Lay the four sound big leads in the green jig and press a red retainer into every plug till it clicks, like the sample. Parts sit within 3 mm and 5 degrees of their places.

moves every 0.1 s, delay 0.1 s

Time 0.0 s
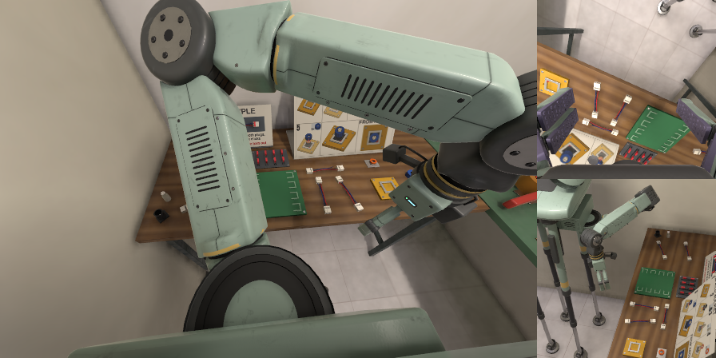C552 R560583293504599513413510452120e475522322

hold
B498497500
B492491500
B485482500
B478473500
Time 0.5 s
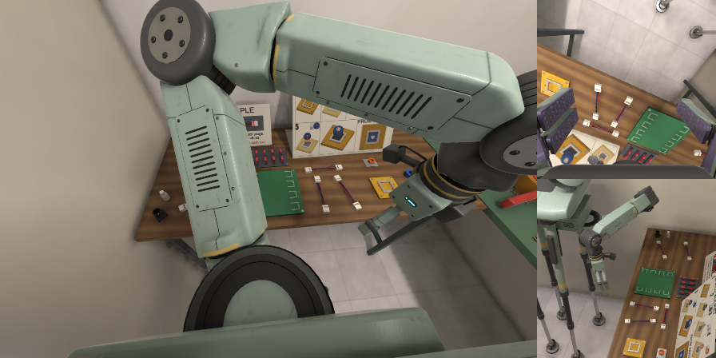C552 R560583293504599513413510452119e475522321

B473466500
B470463499
B469462499
B470464500
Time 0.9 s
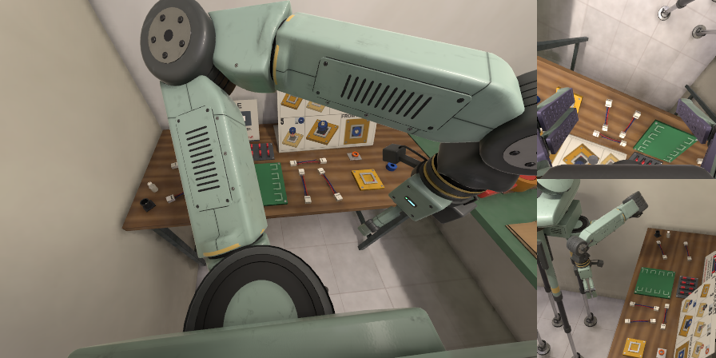C552 R560583293504599513413510452120e472522323

B474469500
B481477500
B489486500
hold
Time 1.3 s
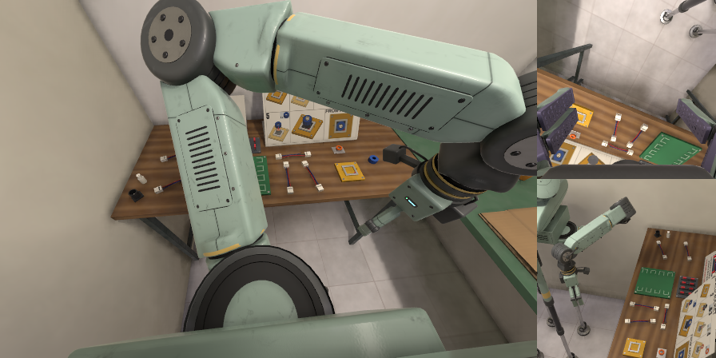C552 R560583294504599513413510452120e474522322

hold
hold
hold
hold
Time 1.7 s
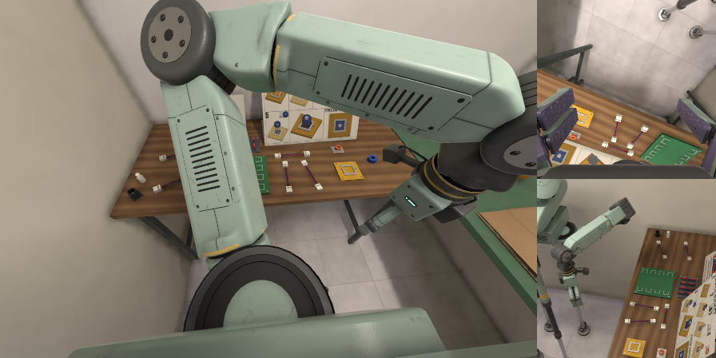C552 R560583293504599513413510452120e475522321

hold
R496506512500500500460e497519512
R492513524501500500460e494540524
R488521538502502501460e488548525
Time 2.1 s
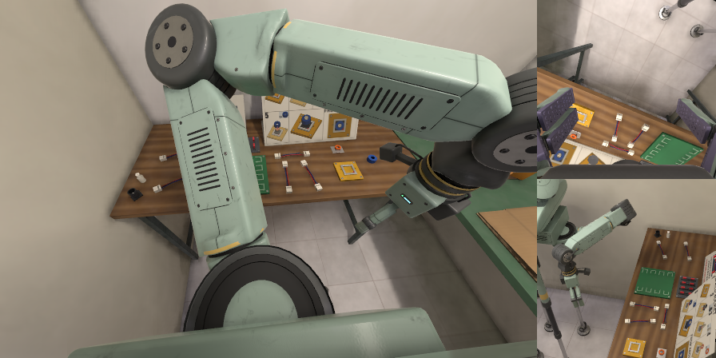C552 R559584297504599513413510452118e474524323

R486525547505504502460e482537513
R484527552507504503460e477527504
R483528553508505504460
R483528554508505504460
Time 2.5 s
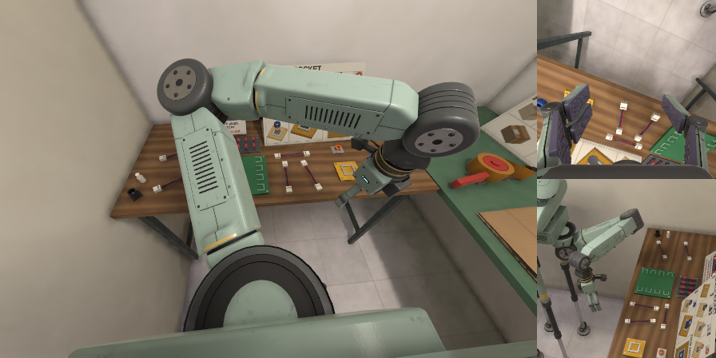C552 R554593313502598518411510456090e467541330

R483529555508505504468
R483529555508505504500
R483528553508505504500
R484530551508505504500
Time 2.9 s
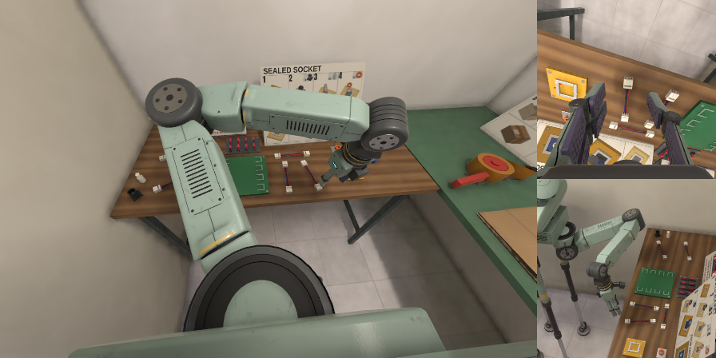C552 R547607337498596529407508465050e459548329

R486531546507505504500
R490531536
R494526523
R498515511
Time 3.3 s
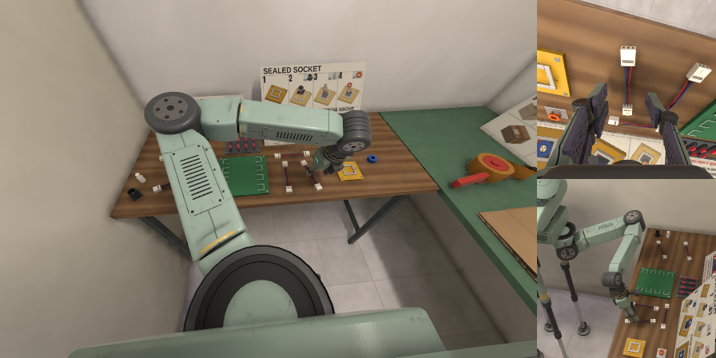C552 R542619354495593535405506470049e455553328

hold
hold
R500500500
R499501501501500500470
